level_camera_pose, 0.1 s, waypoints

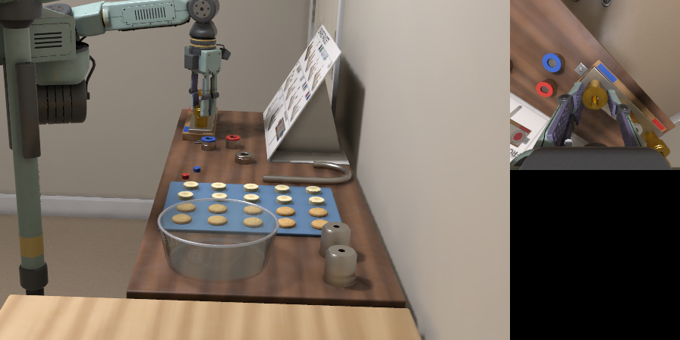R -112 476 1837, 0 100 0, -70 0 71, 39. Base. Camera 558, 2 33 94, 100 -5 0
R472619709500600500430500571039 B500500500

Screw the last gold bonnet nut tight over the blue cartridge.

R472619709500600500490500600029
